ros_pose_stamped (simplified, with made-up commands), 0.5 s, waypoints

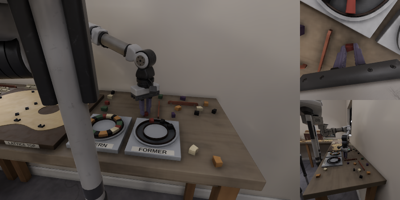R 422 -324 883, 1 -1 -100, -42 91 -1, 20. Base. Camera -157 -253 1220, 89 -14 -44, -14 -99 2
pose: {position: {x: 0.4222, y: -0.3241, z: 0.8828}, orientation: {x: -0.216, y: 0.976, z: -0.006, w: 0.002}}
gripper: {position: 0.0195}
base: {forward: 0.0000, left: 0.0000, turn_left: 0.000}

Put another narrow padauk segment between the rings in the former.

pose: {position: {x: 0.3897, y: -0.3396, z: 0.9228}, orientation: {x: -0.142, y: 0.990, z: -0.004, w: 0.002}}
gripper: {position: 0.0000}
base: {forward: 0.0001, left: 0.0001, turn_left: 0.000}
